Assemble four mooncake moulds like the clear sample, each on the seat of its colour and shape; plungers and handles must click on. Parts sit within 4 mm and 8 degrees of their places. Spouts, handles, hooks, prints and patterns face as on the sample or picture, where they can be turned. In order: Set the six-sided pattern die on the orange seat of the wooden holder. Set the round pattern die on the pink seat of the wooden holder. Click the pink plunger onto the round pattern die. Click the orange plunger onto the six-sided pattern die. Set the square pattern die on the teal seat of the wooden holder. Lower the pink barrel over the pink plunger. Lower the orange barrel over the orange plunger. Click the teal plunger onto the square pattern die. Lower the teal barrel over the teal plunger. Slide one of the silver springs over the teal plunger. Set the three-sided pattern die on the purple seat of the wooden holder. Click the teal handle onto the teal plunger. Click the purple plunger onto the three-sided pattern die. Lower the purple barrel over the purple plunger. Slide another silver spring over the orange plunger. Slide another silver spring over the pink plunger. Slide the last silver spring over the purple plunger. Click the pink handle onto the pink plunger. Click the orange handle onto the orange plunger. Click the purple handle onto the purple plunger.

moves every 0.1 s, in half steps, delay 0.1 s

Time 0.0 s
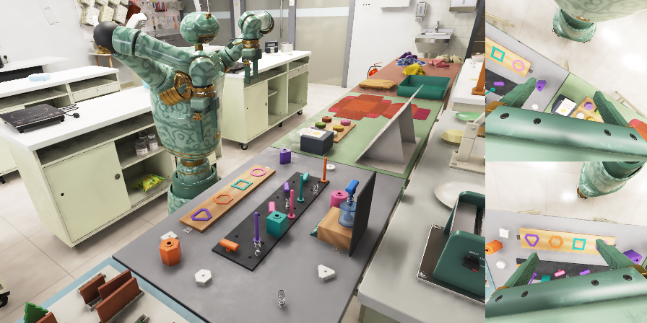C528 R466598490499600500527501596110e399520499 L507576580500600501528499596110e524525650

hold
R500494500
R500484500e494504499
R498470502e488508500
R498456502e486508501
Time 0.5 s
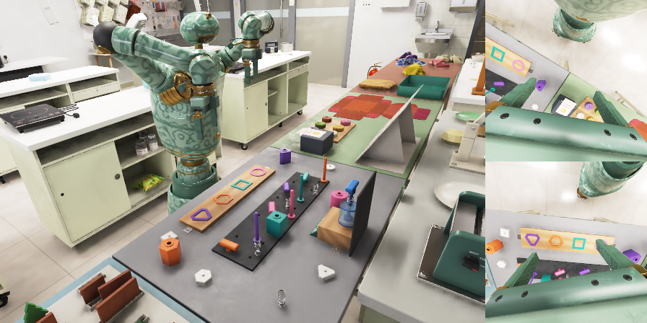C528 R466596490499600500527501596110e399520499 L507577580500600501528499596110e524525650

R498456502e488508500 L498498502
R500468500e493508497
R500484500e497506496
hold
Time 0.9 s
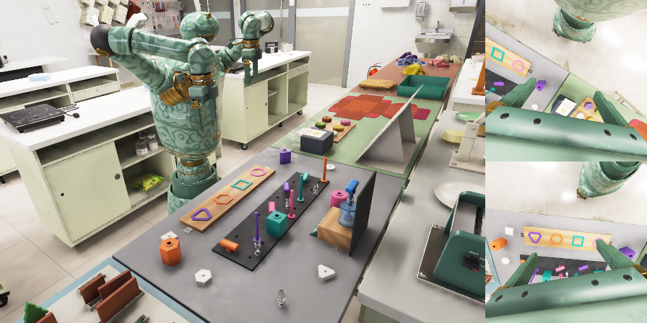C528 R466589490499600499527501596110e396522499 L507576581500600501528499596110e524525650

hold
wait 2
R502500498502496498500
R503502493505490493500
R506506487508482488500
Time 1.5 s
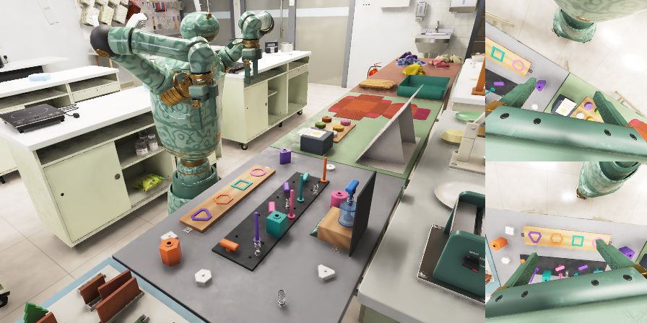C528 R466588490500600500526500596110e396522498 L507576581500600501528499596110e524525650

R509510484509474484500
R515514481511464480500
R523518482512456477500e485580452
R534524486511448474500e496596444
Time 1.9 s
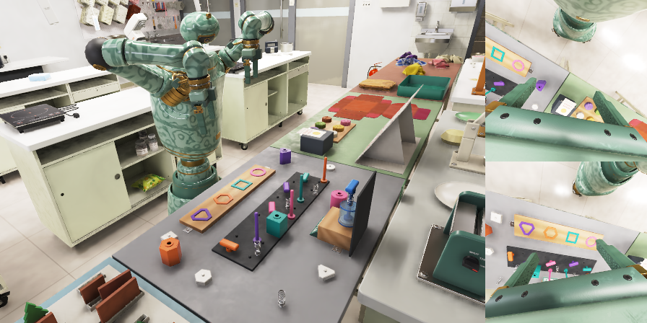C528 R469591487510599508508492599110e392533492 L507576581500600501528499596110e524525651

R545530490509440470500e510606441
R558530498504432467500e529606444
R574528507500424465500e553604444
R589522519496416464500e576592448
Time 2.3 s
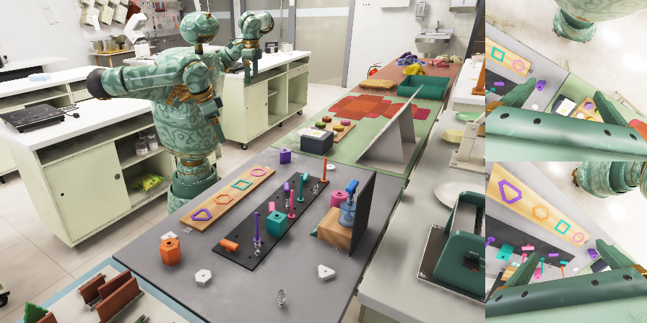C528 R478596484524594522463487592110e394554480 L507576580500600501528499596110e524525651

R601514529489410463500e597576452
R607506542481404463500
R610496557476402466500e629538473 Le500500498
R600492569475402472500e636514486
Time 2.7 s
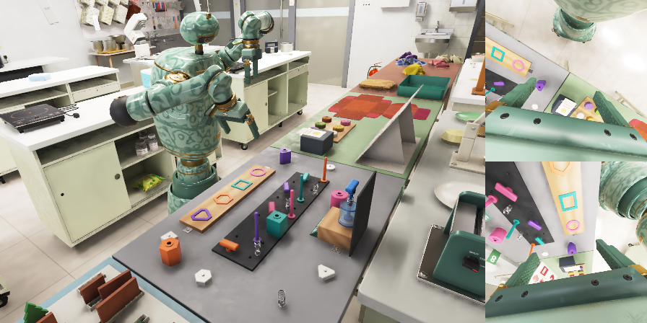C528 R499600490529589534414509550110e413571470 L507576580500600501528499596110e524525651

R589484579473402476500e634486498
R572486583473404485500e624464510
R557482577470408491500e618448521
R544478563466416494500e603438530
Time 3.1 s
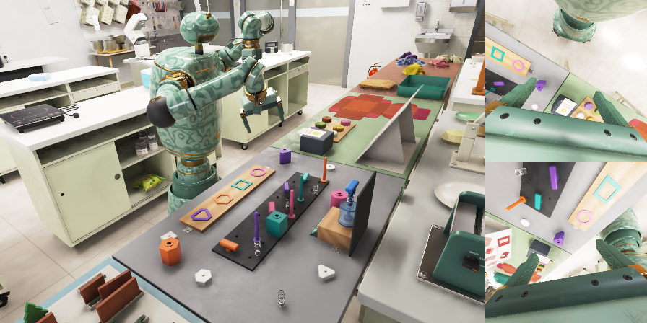C528 R518598505518592535406526479110e441569469 L507576581500600501528499596110e524525650

R536476551467426496500e586436535
R527474538467436498500e566432539 Le500500498
R521474527469446499500e552434539
R515474518474456501500e537442536
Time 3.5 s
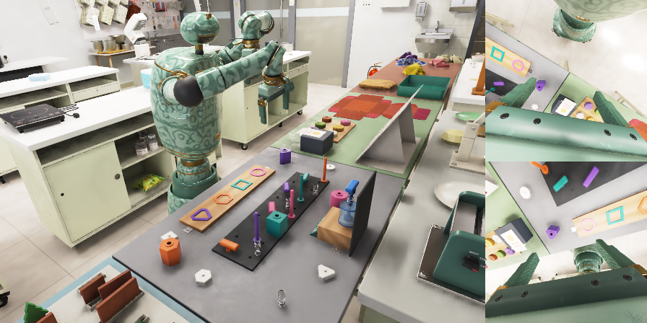C528 R526593516504598517433516427110e460556477 L507576581500600501528499596110e524525650

R510478512478466502500e526454530
R507484505484478501500e518468523
R505488503492488499500e506478513
Re503492506
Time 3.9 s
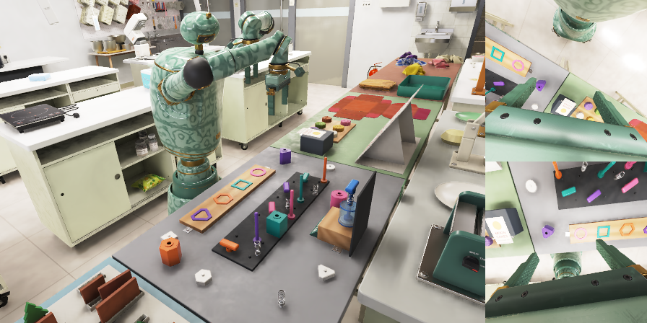C528 R529589518500600502454501411110e466546483 L507576581500600501528499596110e524525650

hold
R498500500500500500500
hold
hold
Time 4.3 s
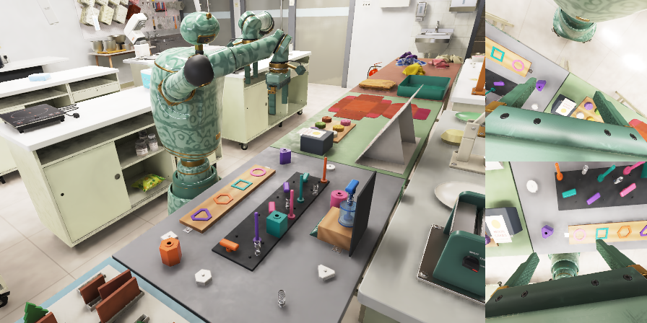C528 R529588518500600500457500410110e466545484 L507576581500600501528499596110e524525650

hold
hold
R498498502
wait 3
B501498499
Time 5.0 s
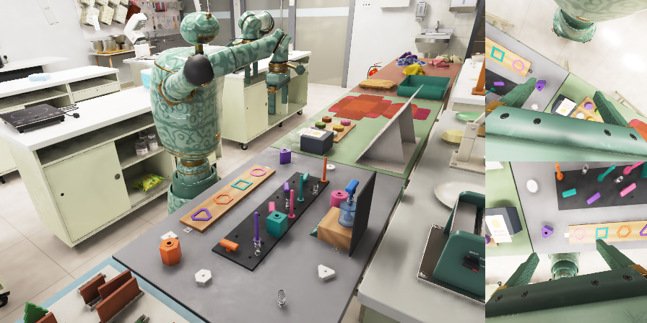C528 R529588519500600500456500410110e466545484 L507576581500600501528499596110e524525650

B503492495
B506482490
B510471484
B514461478
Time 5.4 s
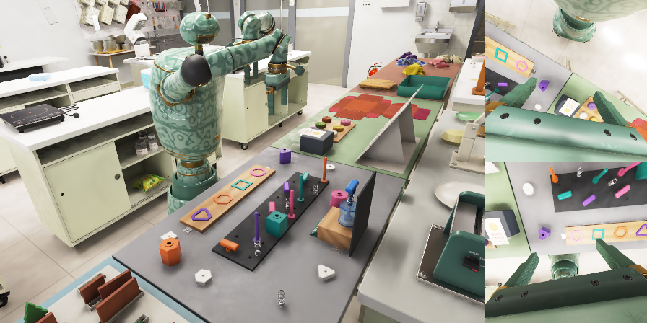C528 R527588512500600500455500411110e465545480 L507576575500600500529500596110e525525646

B516453473
B518446469
B520441466
B522437464
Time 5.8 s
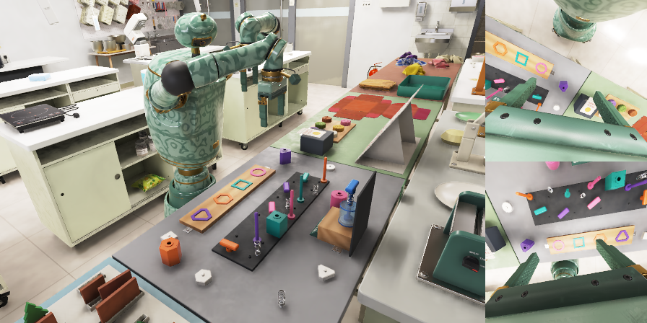C528 R520588482500600500448500415110e456545457 L504576546500600501537500593110e528525618

B522435463
B522434463
B521437464
B520441466
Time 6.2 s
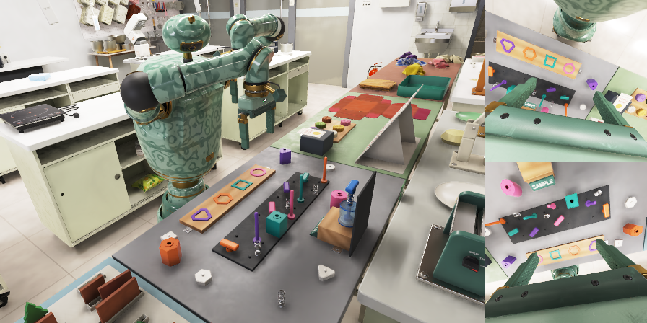C528 R506588444500600500439500421110e440545427 L497576509500600501547499588110e528525579

B518446469
B516453473
B513462478
B511471483
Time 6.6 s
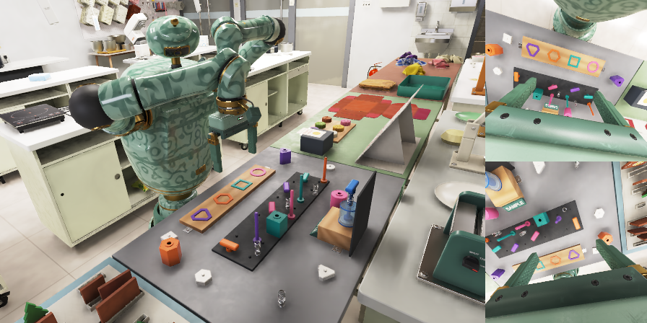C528 R492588414500600501432501426110e424545402 L489577480500600501554499584110e526525546

B507481490
R501498504 B503491495
hold
hold
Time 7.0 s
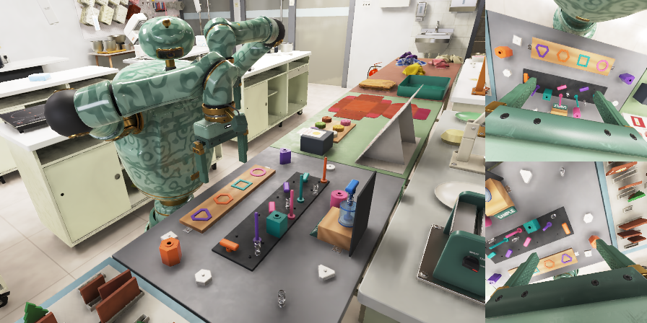C528 R487588405500600501430501428110e417545392 L486577471500600501556499583110e524525533

hold
hold
hold
hold
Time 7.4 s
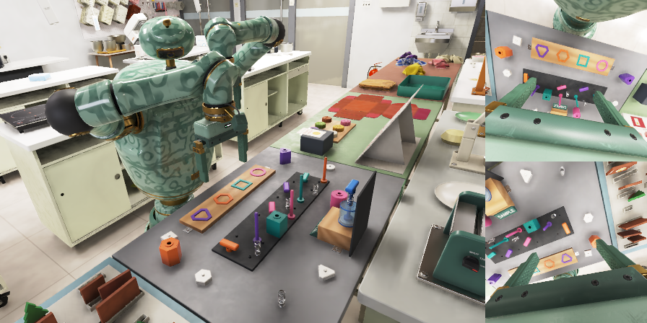C528 R487588406500600500430500428110e417545393 L486576472500600501556499583110e524525533

hold
hold
hold
R495508497500498500500 L512506508500502500500
R491520494500494500500 L528516517500506500460
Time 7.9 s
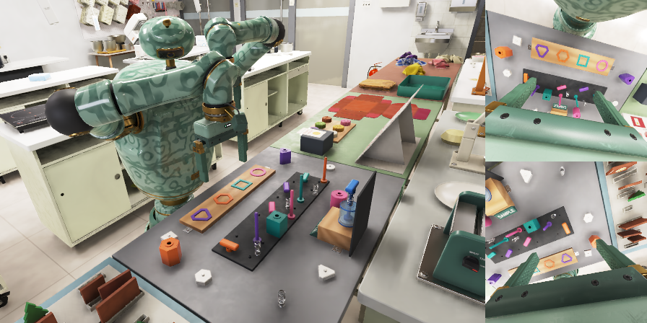C528 R487588406500600500430500428110e417545393 L486576472500600501556499583110e524525533

R485540484500490500500 L552532529500510500460
R480556477500486500460 L570544536500514500460
R475570472500482500460 L581550542500516500488
R475574472498480500460 L583552546500518500500
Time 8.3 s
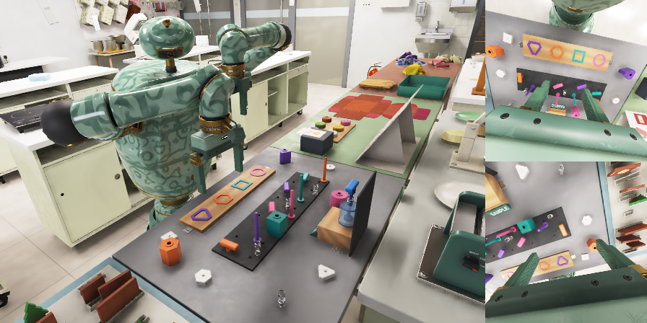C528 R484596403500600500435500424106e414550390 L495583477500600501562499579062e532531539

R473576472498478500483 L583552546500518500500e549564560
R473576472500476500500 L583552546500520498500e543568557
R472576470500476500500 L581552544500520498500e537568560
R474578470498476500500 L581552544502520498500
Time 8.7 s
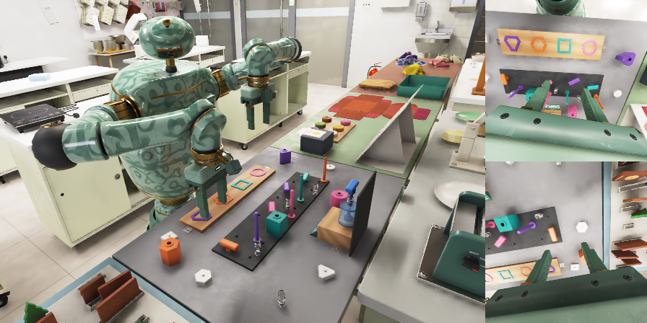C528 R479611397500600500448500414057e407561387 L513594486499600501572500570060e542544552

R475576474498478500500 L581554544502520500500
R477576474500478500500 L581554544500520500500
R477578476500478500500 L581554544500520498500
R480578477498480500500 L581554544500520498500
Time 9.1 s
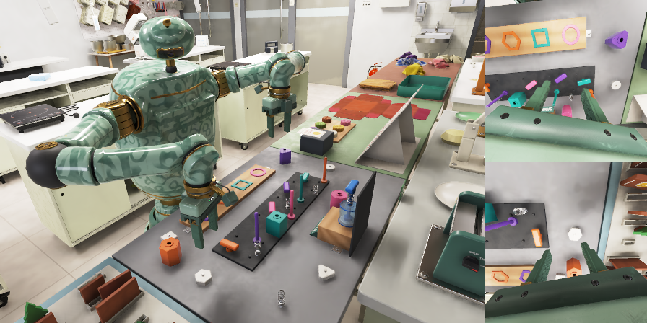C528 R474628391499600500463500407057e402571386 L530605496499600501581500558060e547558565

R483572483498482498500 L581554542500520498500
R485564486500486498500e492524501 L581556544500522498500
R490546492500492500500e496512501 L579556543500520498500
R495530497 L581558542500520500500
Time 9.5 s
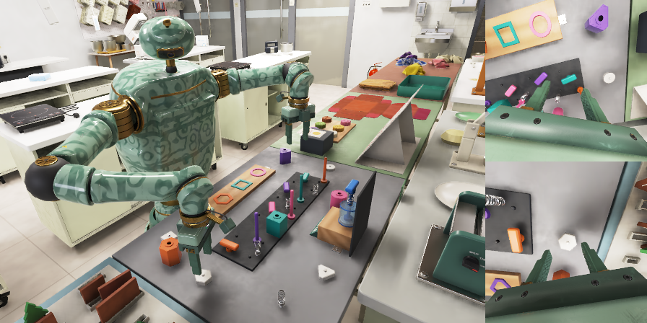C528 R470643387499600499476499403057e399578386 L546617505500600501589500545060e548570576

R500512500 L578556541500520500500
L579560543500520498500
L576560541500518498500
L574562539500518498500
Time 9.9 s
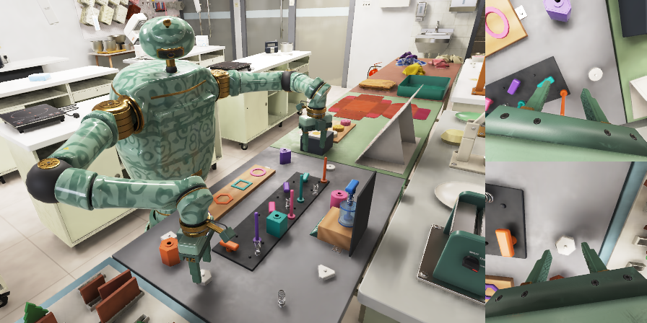C528 R470647387499600499477499403057e399579386 L563630514499600501595501531060e546579584

L571564536500516498500
L563562531500514498500
L542552521500510498500
L522536508
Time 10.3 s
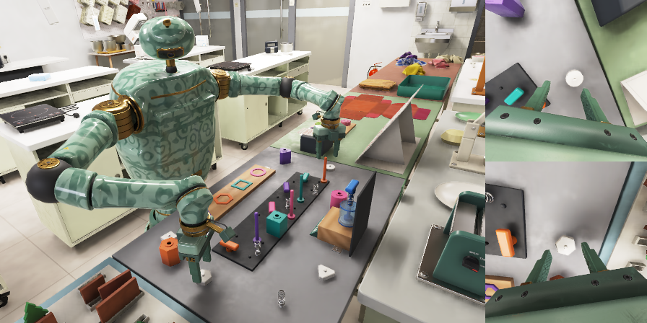C528 R470647387499600499477499403057e399579386 L578643522499600502598501520060e545587585

L508516501
hold
hold
hold
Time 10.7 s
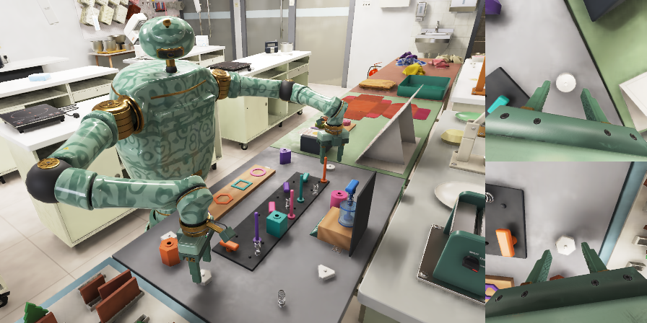C528 R470647387499600499477499403057e399579386 L581648524499600502598500518060e544589585

hold
hold
L498498500
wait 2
L500498500
hold
R498506500
R498518502
R498526502
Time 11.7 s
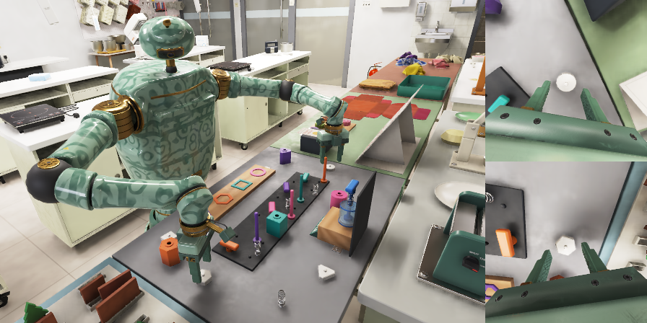C528 R470648387499600499477499403057e399579386 L581648523499600501598500518060e544589585

R500524500
R500518500
R500512500500500498500 L498498500
hold
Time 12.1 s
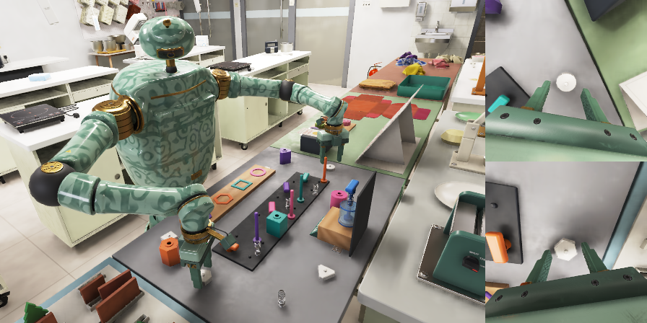C528 R470653387499600500477499403057e400581386 L581648523499600501598500518060e544589585

R498500500
hold
hold
hold
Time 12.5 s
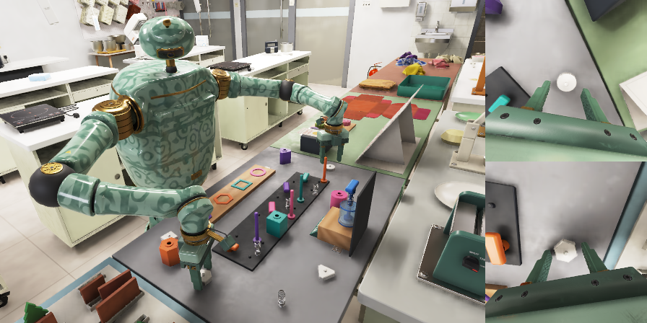C528 R470654387500600499477499403057e399582386 L580648523499600501598500518060e544589585

R500500500500500500476
hold
hold
hold
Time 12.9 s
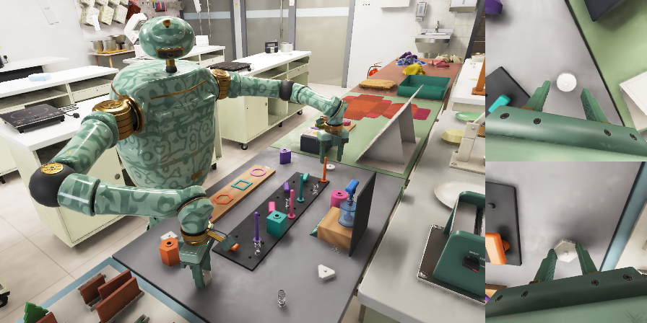C528 R470654387500600499477499403039e400582386 L580648523499600501598500518060e544589585

R498492502
R498476502
R501460516
R504448542500498500500
R504450568
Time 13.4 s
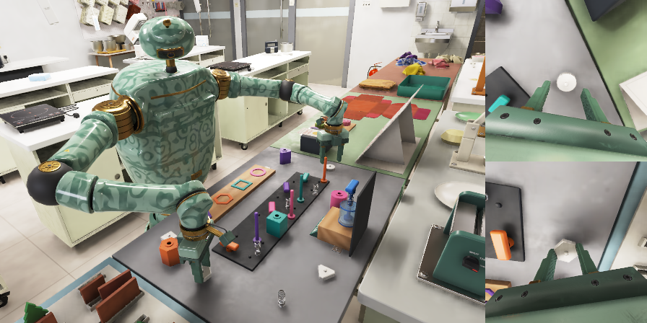C528 R470649388500600499477499403039e399580386 L580648523499600501598500518060e544589585

R508458588500496502500
R508470600500494502500
R509478604500494500500
R507482604500494500500e547484502
